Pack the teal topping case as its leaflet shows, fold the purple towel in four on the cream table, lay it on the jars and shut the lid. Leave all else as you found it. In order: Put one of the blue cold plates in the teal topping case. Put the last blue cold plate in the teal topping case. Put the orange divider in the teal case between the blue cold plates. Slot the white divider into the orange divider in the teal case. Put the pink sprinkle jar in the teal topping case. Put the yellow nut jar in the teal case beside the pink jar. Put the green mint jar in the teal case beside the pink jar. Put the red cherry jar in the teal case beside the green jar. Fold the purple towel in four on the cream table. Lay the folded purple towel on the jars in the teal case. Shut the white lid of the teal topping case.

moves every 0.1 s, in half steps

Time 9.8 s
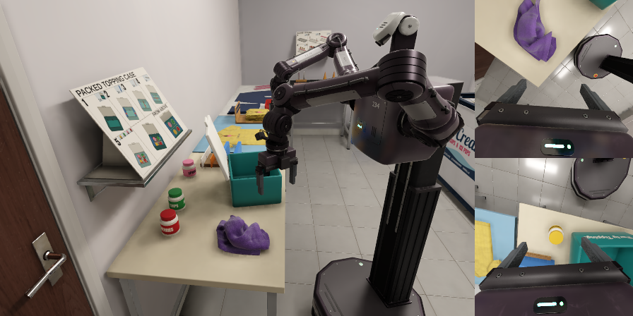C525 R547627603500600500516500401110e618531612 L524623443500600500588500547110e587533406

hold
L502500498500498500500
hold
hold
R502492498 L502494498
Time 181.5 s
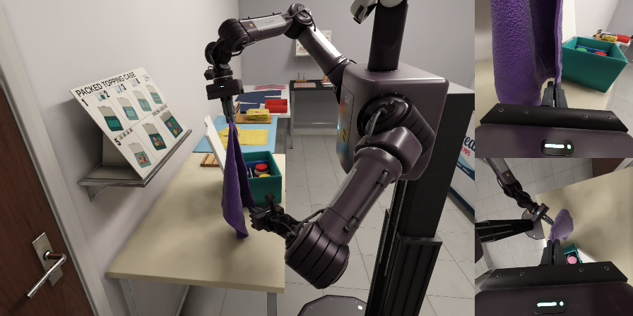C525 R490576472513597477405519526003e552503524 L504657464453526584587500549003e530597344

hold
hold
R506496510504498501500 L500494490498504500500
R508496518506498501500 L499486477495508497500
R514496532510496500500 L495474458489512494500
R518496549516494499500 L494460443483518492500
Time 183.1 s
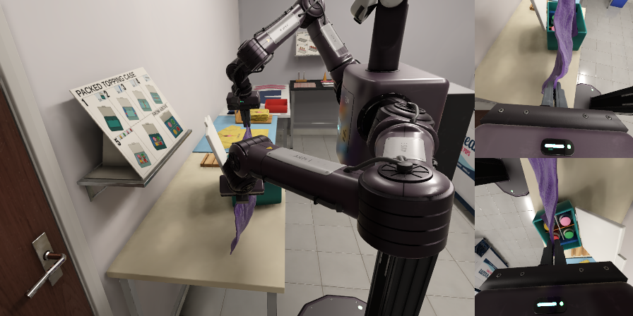C525 R505590499509595528402504518003e560495516 L497613423501573569600500498003e545552317

R521546496514496503500 L499454467484516501500
R521548490514496503500 L501462467485516501500
R517550485512496503500 L501476467487514501500
R516550481508498502500 L502492470490510500500
R512550480505498503500 L502512474494506501500
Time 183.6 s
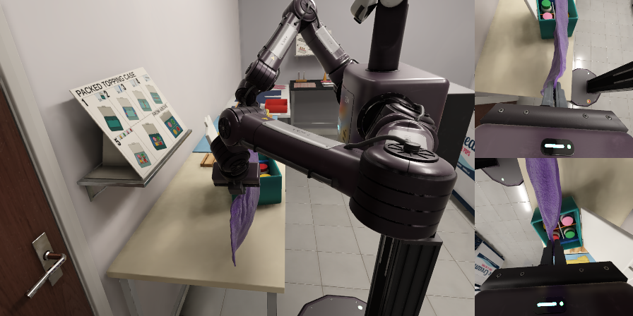C525 R509603496507592540401501516003e552498512 L496606413508581558599500486003e544547318

R504550480 L503532478495504503500
R496554489501500504500 L496546489497502503500
R489554502501500506500 L489552502499502504500
R481552510501498506500e464538505 L481552510501502506500
R474552515500498508500e463544510 L474552515502500509500
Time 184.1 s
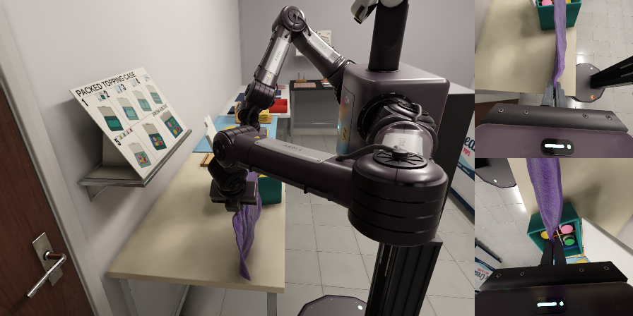C525 R507618494503591541401497515003e542506509 L494618411507582557599503484003e542550319

R465554519500500510500e461548508 L464554517502500511500
R453556519501500513500e459556508 L453558517501500513500
R442558514501500515500e459560499 L442556514503500515500
R432556510503500517500e461566500 L434554512503500515500
R427550509502498519500e465562492 L428550509503500517500
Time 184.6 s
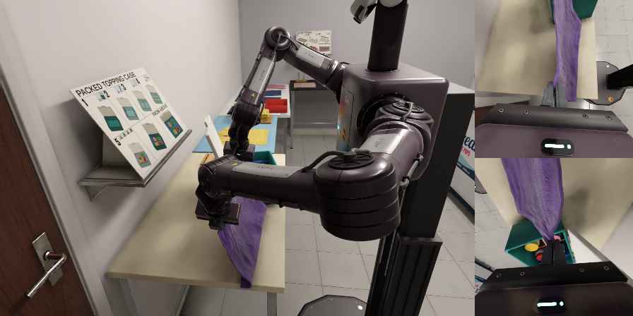C525 R492634498494590543402486515003e532522511 L479634414498581559598514484003e533553325

R425546508502498519500e469562491 L425546508502500519500
R424544510502500519500e473562492 L425544508502498519500
R424544512502500521500e475568493 L424544510504498519500
R424544512504498521500e477580501 L424542512504500521500
R424544512504498521500e481586504 L423542514502500521500
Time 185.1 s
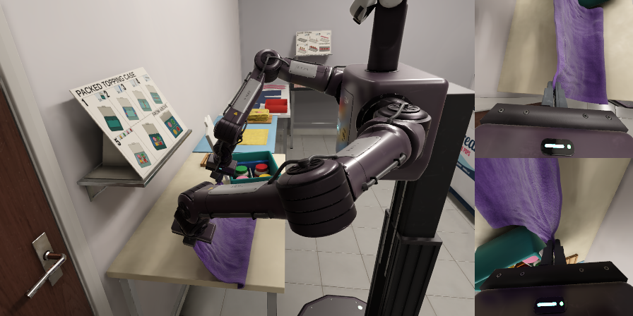C525 R470647500478587545406469514003e525539510 L457647417485578561594530485002e524559333

R427542515502500521500e485580501 L427540515502500519500
R435536515502500519500e490574498 L436536513502500519500
R455524511501500515500e493556496 L455524509503498515500
R474514505500500508500e497534493 L474512505502498509500
R489504502e499522496 L489502504
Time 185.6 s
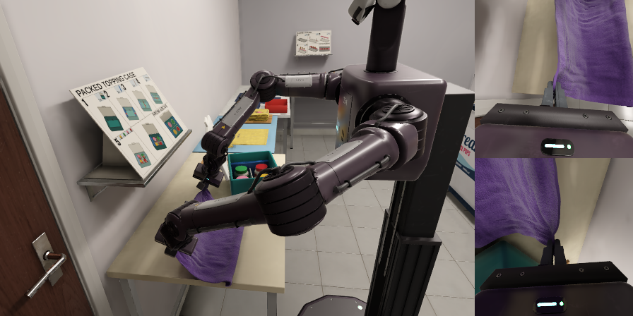C525 R455656503468582547411457514003e523555510 L442656420475574562589543486002e518565342

R500500502e500518502
R501498504500500502500 L502498502500500502500
R502498502
hold
hold
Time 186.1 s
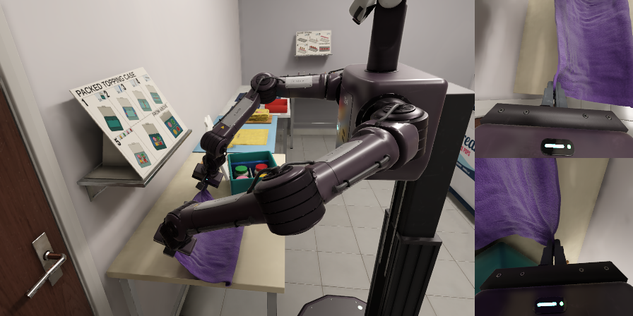C525 R455656503467582547411457514003e523557511 L441656420474574562589543485002e517566342

R504498501502500502500 L504498501
hold
hold
L503496503
hold
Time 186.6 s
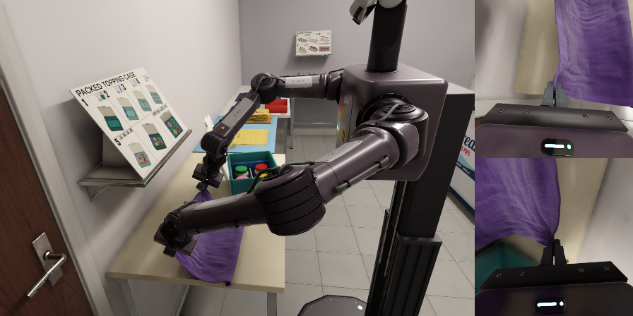C525 R455656503467582547411456514003e523557511 L442656420474574562589543485002e518566342

L504498501
L504498501
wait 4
R510492500498500500500 L510490500500500500500
R521482498499500496500 L521480498500500498500
R535466497499500494500 L536466495499500494500
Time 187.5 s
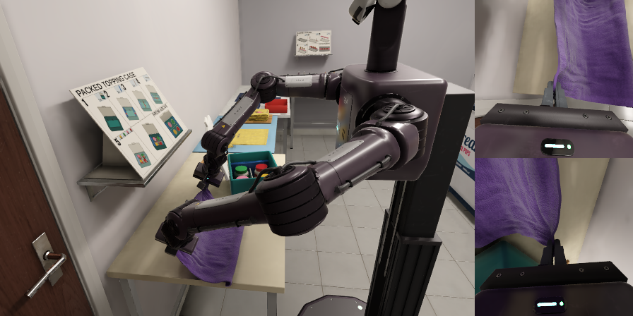C525 R456655503468583546411458514003e523555512 L444655420475574562589543486002e519564340

R552452497498500489500 L552452495498500489500
R565440493497500485500 L565440493497500485500e520462472
R571432493497500483500e512438511 L571432493497500485500e522458472
R573430493497502483500e515416497 L573428493497500483500
R575428494497502483500e519410488 L573428491498500481500
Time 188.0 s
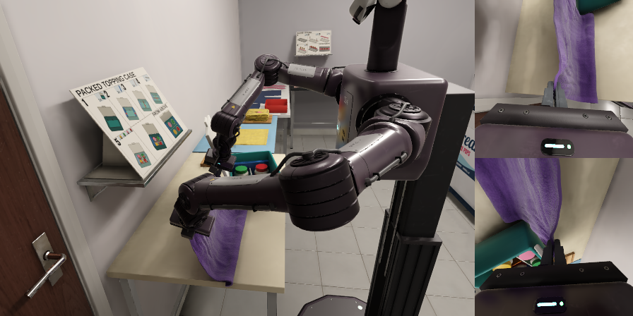C525 R473639500478587544406469514003e527539518 L460639417484578560594531485002e527554331

R573428491498500481500e526408485 L573428491498500481500
R573428493498500481500e530414482 L573428493498502481500
R571434495498502481500e534428487 L569434494497502483500
R566442496497502483500e533438489 L565440493496500483500
R560450495497500485500e531448490 L560448495497500485500
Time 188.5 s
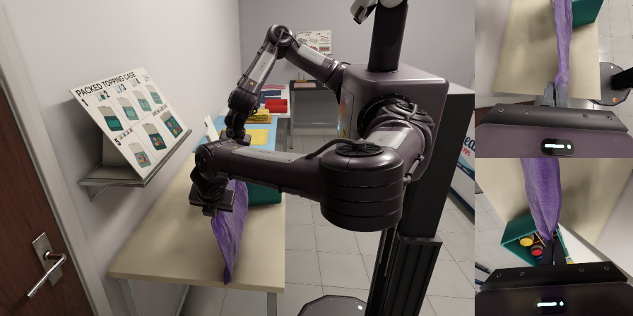C525 R491621498492590543402484515003e536516516 L479621415496581558598515485002e536548323

R557458494499500487500e529452488 L556456496499500487500
R554468495498500489500e524466491 L553468493498500489500
R550474494500500492500 L548476494498502491500
R546482496499500494500 L546482496
R540490496e515484497 L542488497
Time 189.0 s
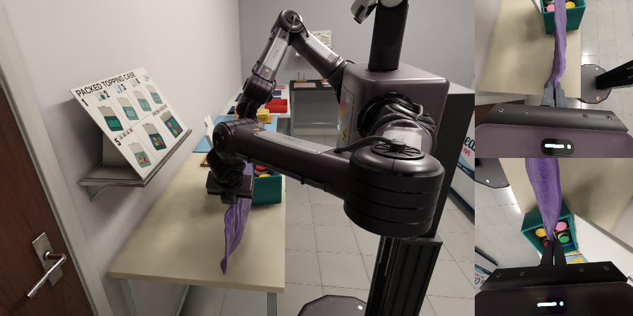C525 R505612496499591542401492515003e543507516 L492612413503582557598508484002e543548319

R535494497e517478487 L537492498500500498500
R534496495e512484492 L533494497
R529498496e506494499 L527498498
R523498499 L521498498
L512498501
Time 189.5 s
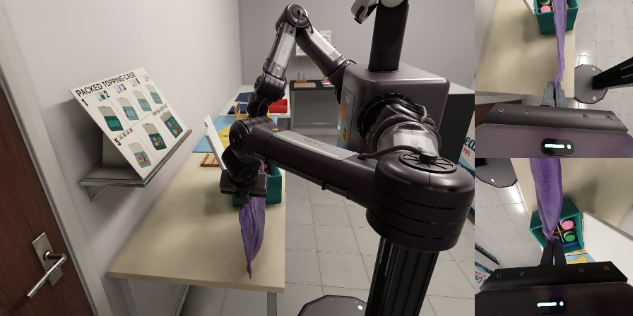C525 R513611495499591542401493515003e547503515 L500611412503582558598507484002e548550316

hold
hold
hold
R504500501
hold
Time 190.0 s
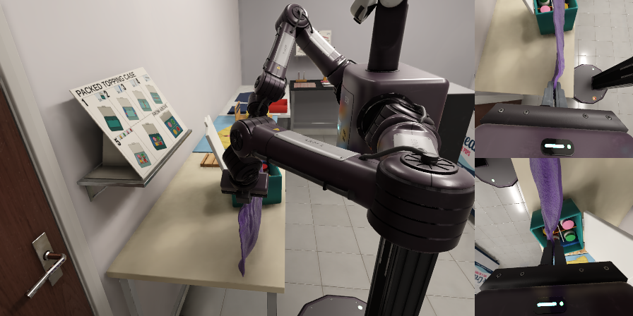C525 R513611495500591542401493515003e547503515 L500611412503582558598507484002e549550316

hold
hold
hold
hold
hold
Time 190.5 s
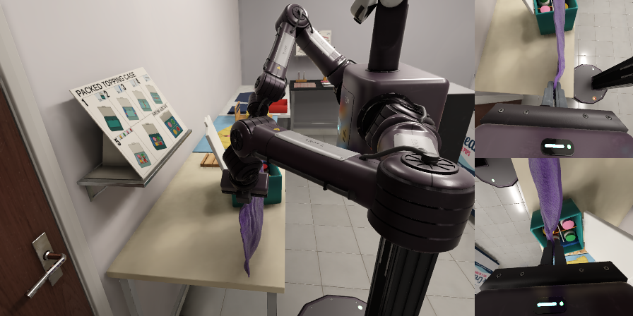C525 R513611495500591542401493515003e547503515 L500611412503582558598507484002e549550316

hold
hold
hold
hold
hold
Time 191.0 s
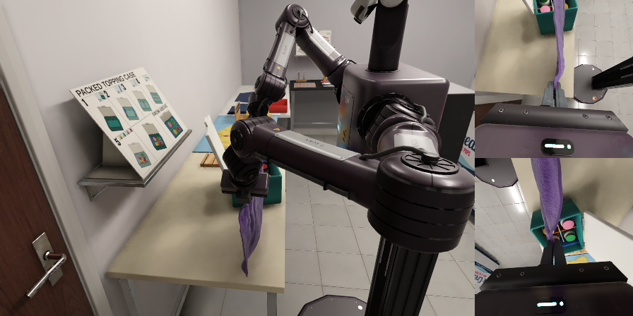C525 R513611495500591542401493515003e547503515 L500611412503582558598507484002e549550316

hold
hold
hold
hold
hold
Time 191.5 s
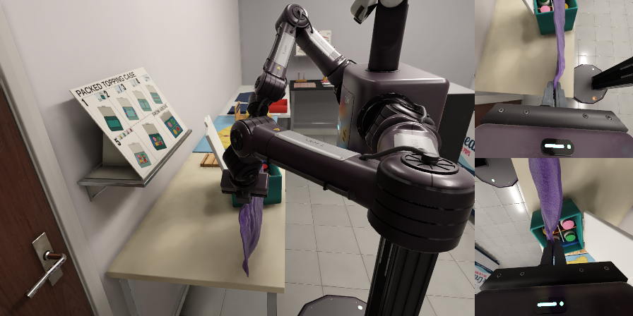C525 R513611495500591542401493515003e547503515 L500611412503582558598507484002e549550316

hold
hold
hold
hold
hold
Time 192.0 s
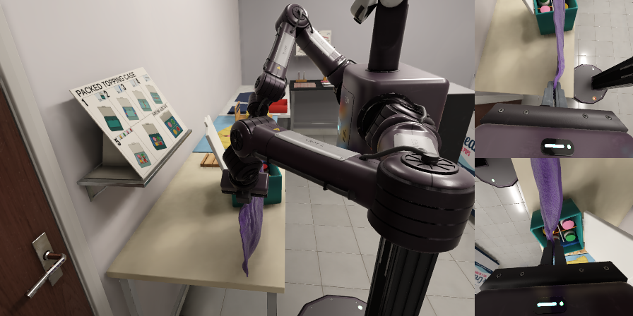C525 R513611495500591542401493515003e547503515 L500611412503582558598507484002e549550316

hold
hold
R493502503 L493500505
R480506506500502502500 L480504506500498500500
R459512510499502504500 L459512508499498504500
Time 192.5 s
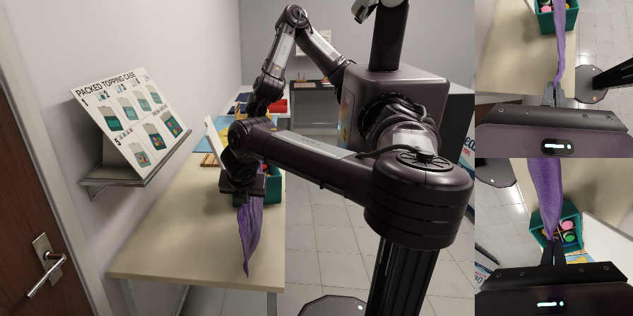C525 R511612495499591542402492516003e546504515 L498612412503582558599507485002e547549317

R440518512501500506500 L440518512501500506500
R428524513500500508500 L427522515502500509500
R422526512500500510500 L423526514502500511500
R423530514501500513500 L424530512501500513500
R425534515503500515500e465542484 L426534513501498513500
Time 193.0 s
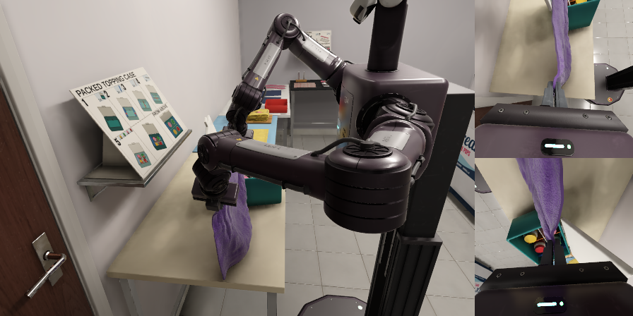C525 R491619498493590542403484516003e539511511 L478619415496581559598516484002e536549323

R430540514503498515500e460552494 L430540514501498515500
R432546512503498515500e461560500 L432544512503500517500
R434552512501500515500e463566500 L434550512503500517500
R436554511501500515500e465572501 L436554511503500515500
R438554511503500517500e469572500 L438554511503500515500
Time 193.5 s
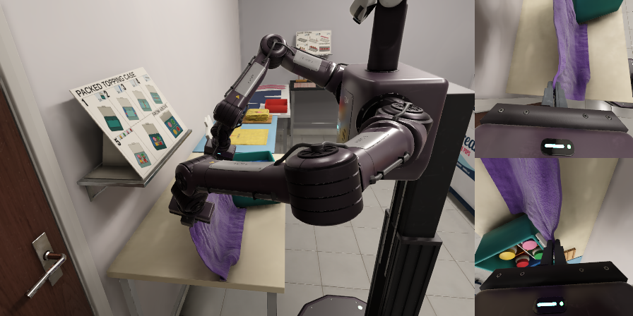C525 R471632501481588544405472515003e529527510 L458632418486579560595528485002e526553332

R440558512503500517500e472582504 L441556510503498515500
R443560510501500515500e476592507 L445558511501498515500
R446560511501500513500e481596504 L446560511501500513500
R451558510501500513500e486590497 L451558510501500513500
R457552509501500513500e492570488 L458550507502500511500
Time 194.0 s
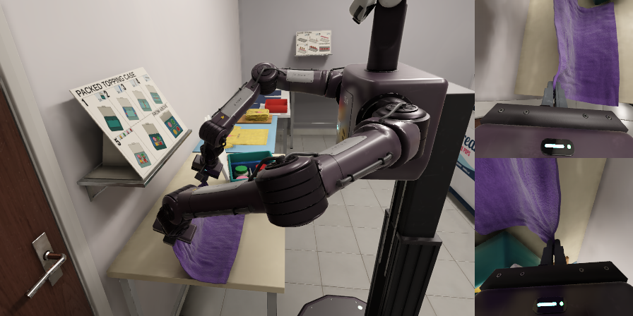C525 R455649504472584546409461515003e523550511 L442649421477575562591539486002e517561342

R472536506e495550487 L470534506502498509500
R485520505501498506500e497532493 L485520503501498506500
R496508501e498520498 L496508501
R502502502e500516500 L502500502500500502500
hold
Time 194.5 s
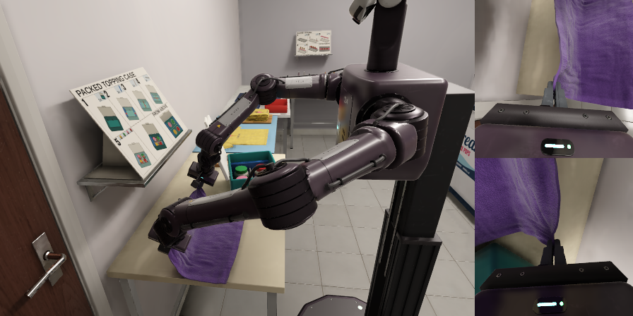C525 R450655504467582546411457514003e523557510 L437655422474574562589543486002e515565346

L502498500
R502498500500502502500
L502498500
hold
hold
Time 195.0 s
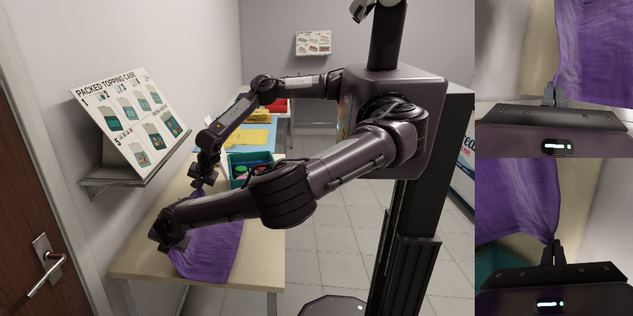C525 R450655505468582546411457515003e523558510 L437655422474574562589543486002e515565346

hold
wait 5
R514498501 L513496499
R527498500 L524496495
R546498496 L543498491
R563498491 L562498487
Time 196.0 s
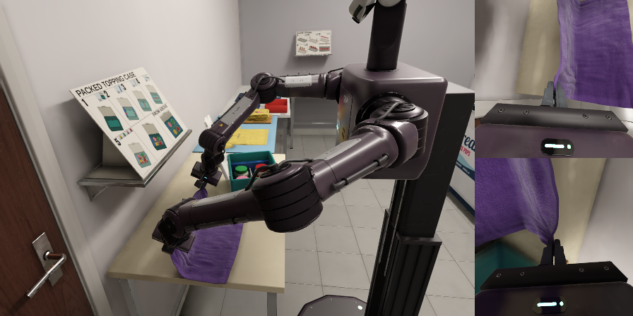C525 R455655504467582546411457515003e523556513 L442655420474574562589543486002e518565342

R578504490 L573504483502500502500
R582510489502500502500 L577510484
R582520491 L579522484500502502500
R579528494502500502500 L574528487501502504500
R574538498501500506500 L570538488502500509500
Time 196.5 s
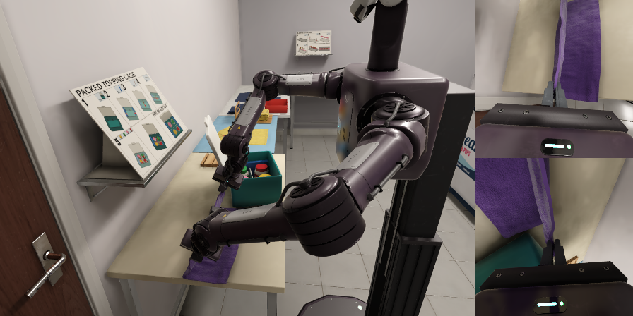C525 R476659501466582547412455514003e525556520 L462659416472573562588545486002e528565330

R567546500498500510500 L564544489502500511500
R559550500497498512500 L555548491502500511500e514518491
R549552500497496514500 L546550494502500511500
R536548502496496511500 L534544495502500511500
R526540502496498509500 L526540495500500508500
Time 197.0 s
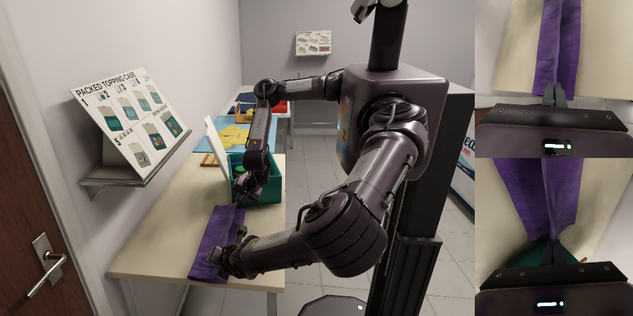C525 R491673500457579544416447513003e527565522 L476673413466569564584553487002e533571326

R518538502496498507500e507532504 L517536497501500506500
R515536499497498505500e512538513 L515534499501500506500
R512530501497498505500e513534515 L512528501
R508522502497498503511e512524513 L510522500499500504511
R506510501500498502500 L504510499
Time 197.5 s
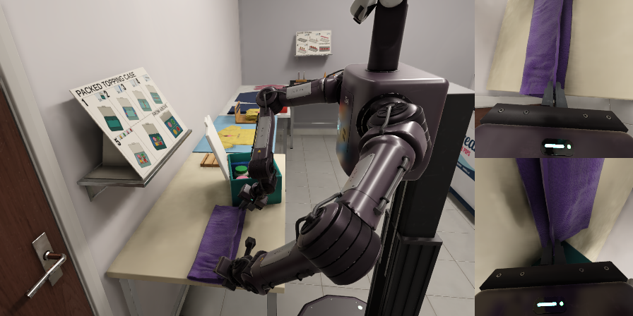C525 R494682500452578541419443513003e529573525 L479681413463568564581557487002e533576328

R504502501
hold
hold
hold
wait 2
L508492493500500500520
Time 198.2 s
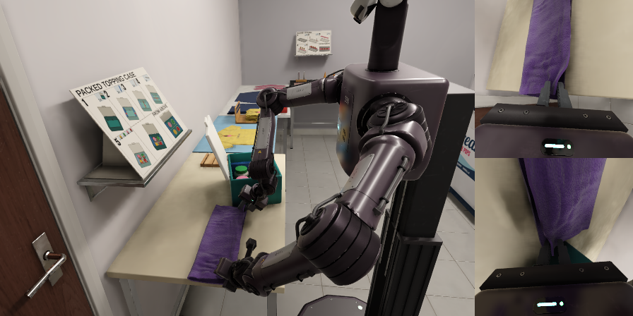C525 R494682500452578541419443513013e530573525 L479682413463567564581557487013e533576328

L512482484
L517470477
R502498500500500500520 L518464473500498500500
R507490495 L508458481497486495500
R514480491 L497452495494474490500
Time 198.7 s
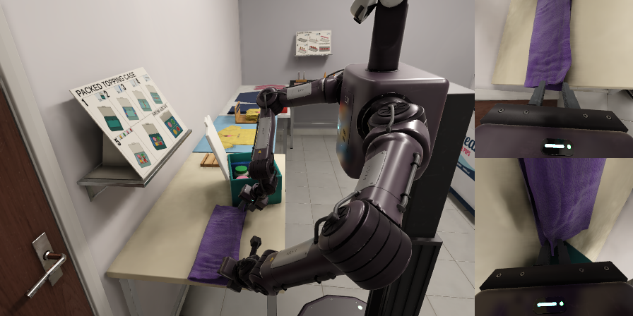C525 R495681499452578541419443513016e530573525 L482674406461569561583556491033e539570322

R519470486 L483450511491466486500
R522462484498502500500 L477454520489460483500
R521456486494508499500 L476456528489456483500
R517452489486518499500 L477460530489456483522
R508448493478528497500e504458521 L478466536494456482500e439492548
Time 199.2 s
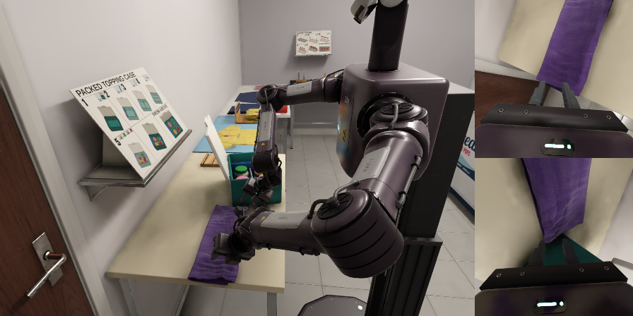C525 R499671495455580539420445521033e530570527 L476662411453580538588543519033e535567325

R501450496472534496500e504444528 L481474543496456481500
R497454493470536498500e508442522 L481484549498456479500
R497460485469536500522e510456521 L484492554500454480500
R494468472471536504500 L486496556502454480500
R489476465472536508500 L488498557503456478500
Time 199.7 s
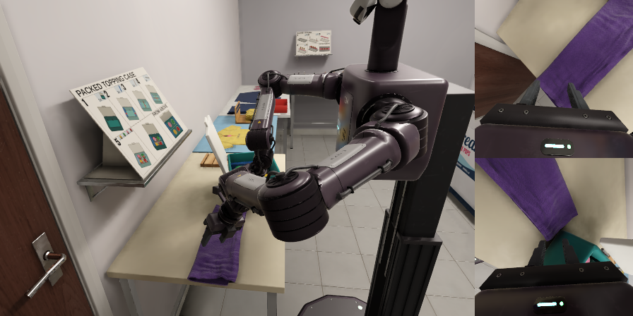C525 R498659492467590528433457560033e532558533 L470658425457588519580527554055e517568344

R487486454473534513500 L488498557503456478500
R487494448474534515500 L488498557505456478500
R484498443474536517500 L488498557505456478500
R482498443473536519500 L488498557502456480500
R484498443473534519500 L490496557502456480500
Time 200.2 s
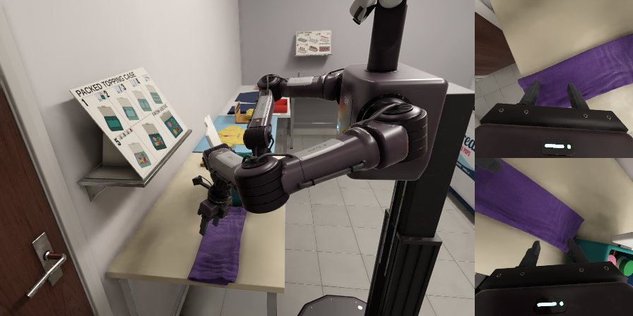C525 R493658477462591517464468588055e531562531 L466658441471596507554511583055e508572368

R485498444473534519500 L489496559504456480500
R485498444475534519500 L489496561504456480500
R484496443475534519500 L490498557504460480500
R482496443473536519500 L493498543503468484500e502486584
R483498445476534517500 L496496530502478490500e505484560
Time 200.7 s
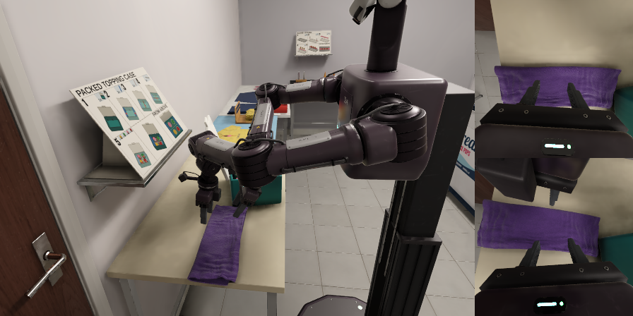C525 R488657462450586510500489599055e528569524 L463658457488599502520500598055e506572393

R489498455481526514500 L497494514501490496500e505492536
R493498466485518511500 L502498502e502496519
R496498483 L500498498500498500500
R499498494498502502500
hold
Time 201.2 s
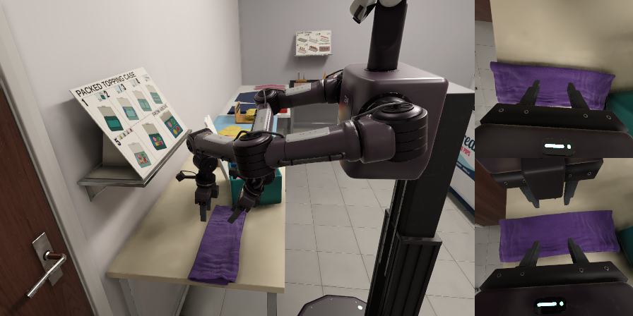C525 R486657455445583508515501599055e527572519 L462658459490600502515500599055e507571397

hold
hold
hold
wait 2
R502498498 L503498497
R503496497
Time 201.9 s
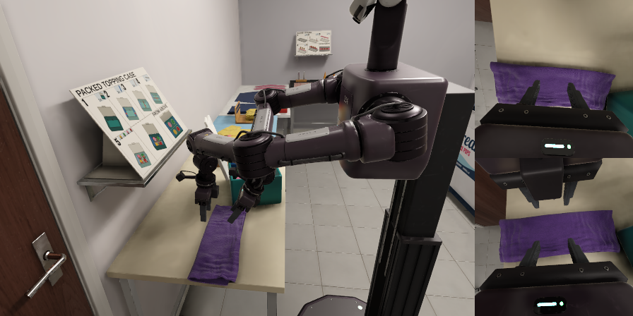C525 R486657455445583508515501599055e527572519 L462658458490600502515500599055e507571397

L503498497
R502498498
hold
hold
R502508500502500502500 L502508500500500502500
R503520503 L502520500499500504500
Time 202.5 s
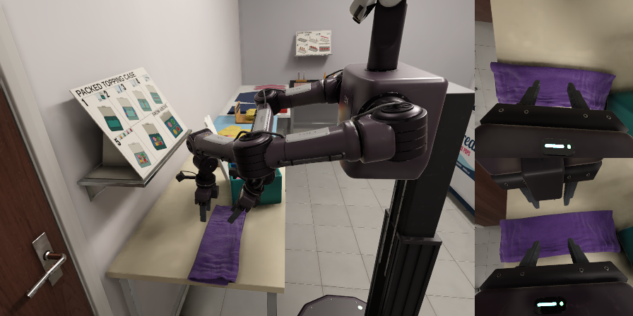C525 R485658454444583508515500599055e527572518 L462658458490599502515500599055e507571397

R505538503501500504500 L504540501501500506500
R505556505501500506500 L502556502502500509500
R505566505502500509500 L502566502502500509500
R505566505502498509500 L501566504500500508500
R506554501 L503554503
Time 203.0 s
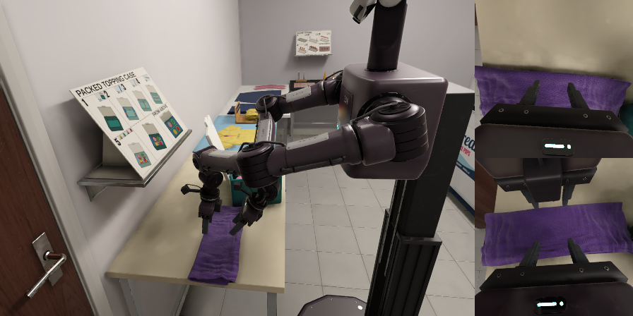C525 R486673456440579509515500599055e528579517 L462674459483599502515500599055e509579398

R504540501 L502540500
R502534500 L502534498
R502530498 L503530497
R502524498 L502526498
R502520498 L502518498
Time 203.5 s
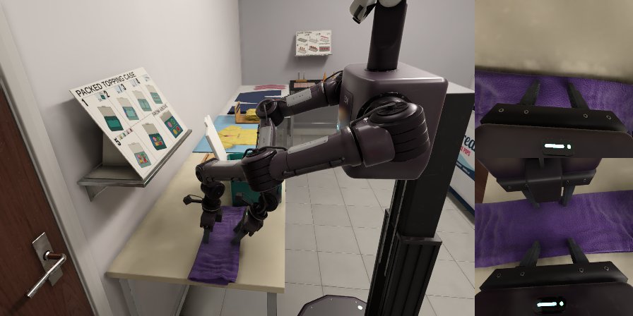C525 R486683456439579509514500599055e528582514 L462684459483599502515501599055e512584402

L504510499
hold
hold
R502508500500500498490 L504506499500500500490
R502508500500500498490 L504506499500500500490
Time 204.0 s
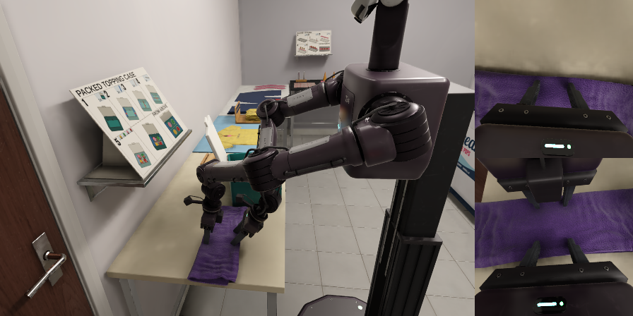C525 R486683456438578509515500599055e528582514 L462684459482598502515501599055e512584403

R502506500500500498490 L504506499500500498490
L505506497500500498490
R502508500500500498490 L503506497500500500490
R502506500500500498490 L503506497500500500490
R504506501500500498490 L503506497500500500490
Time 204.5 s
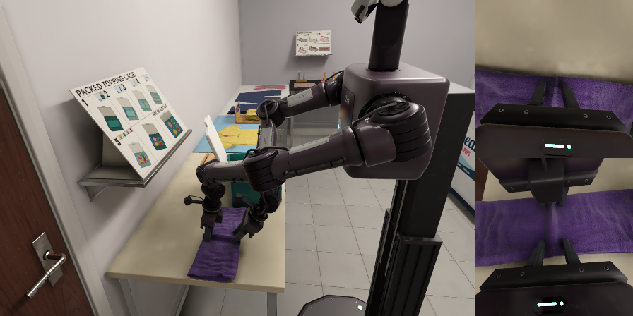C525 R486683456438578509515500599029e528582514 L462684460482598503515500599026e512584403

R504508501500500498490 L503506497500500500490
R504508501500500498490 L505506495500500500490
R504506501500500498490 L505506495498500498490
R504508501500500498491 L503508497498500498491
R503508503500500498491 L502508498500500500493
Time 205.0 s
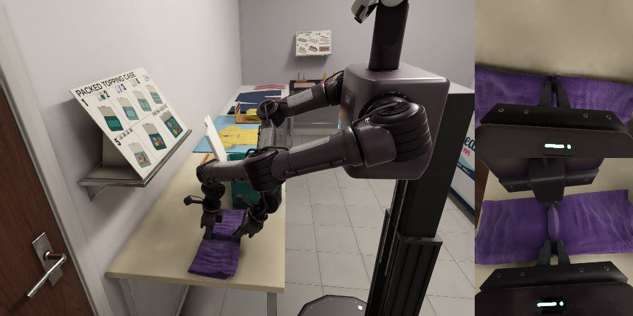C525 R486683455438578509515500599010e528582513 L462684460483598502515500599009e512584403

R503508503500500498494 L503508497500500500495
R503508503501500496495 L503508497500500500495
Re497498495
hold
R505508503500500498500
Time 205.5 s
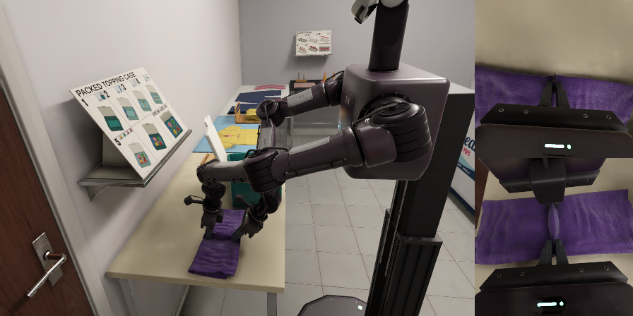C525 R486683455438578509515500599007e528582513 L462684460482598503515500599008e512584402

hold
hold
R503496505500498498500 L501496496500498498500
R503482505500496498500 L501482496500496498500
R503454505500494498500 L499454496500494500500
R503428503500494498500 L501426496500492500500
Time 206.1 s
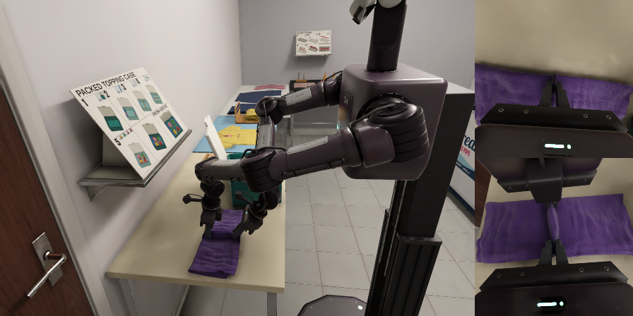C525 R486679456439579508512500599007e528579516 L461680459483598502512500599008e511582400

R505410503502492498500 L504408493502490500500
R507402504504488499500e496446528 L506400491504488501500
R505400503504486501500 L506398491504486501500
R505402503506484501500 L504400491504482499500e486446481
R500408508508474500500 L501404486506472499500e487432477
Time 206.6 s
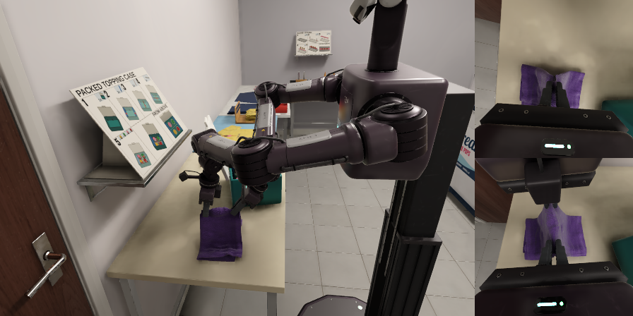C525 R487653457438578503501497600007e527565524 L462654458482598504501497600008e506570390

R495414513510466500500 L498412481510464500500e489432473
R491430514510460500500 L496428479510458502500e495442474
R484450515510456502500e539456566 L492446480510454502500e497448483
R478466516509454504500 L490466479510454502500e499458485
R476474517509454504500 L490474479510454502500e501472488
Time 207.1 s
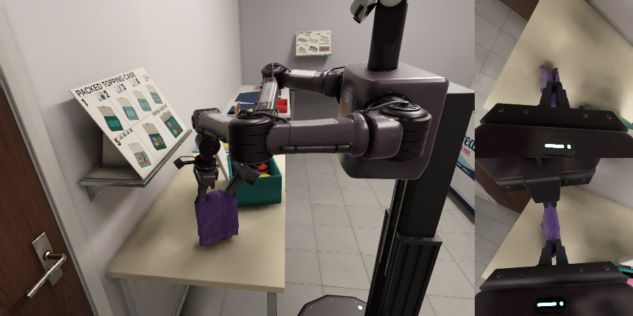C525 R483636462439578487464487593007e536550539 L460637452479598505464488593008e504555383

R472480515509452504500 L490480479509452504500e502472492
R470488514507452504500 L492488478507452506500e501488496
R466488513507452508500 L492488482507452506500e500496498
R466494513507452508500 L494496482507452506500e499498506
R465500511507452508500 L494500482507452508500e500490508
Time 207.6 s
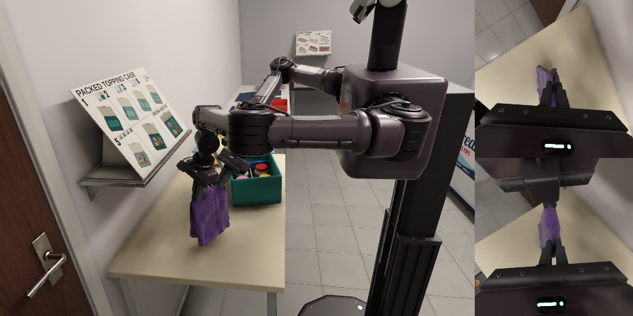C525 R474633466445577467429479568007e545547549 L457634448473596502429479568008e505550381

R463500510507452508500 L495500485505452507500e502492511
R463504509507452508500 L497502487505452507500e499496522
R461502508505454507500 L497504487504450509500e501490525
R466508505504454509500 L500508490504452509500e502488529
R471512504504456509500 L506512491502454509500e502500531
